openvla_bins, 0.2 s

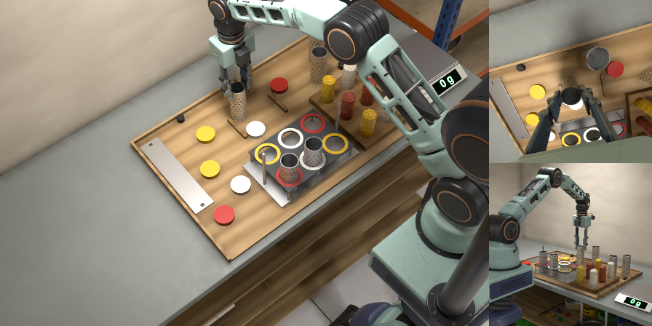R -20 -196 1543, 6 56 83, 79 -53 31, 42. Base. Camera 1286, -5 -56 -83

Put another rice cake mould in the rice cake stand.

134 121 111 128 128 128 61 128 128 128
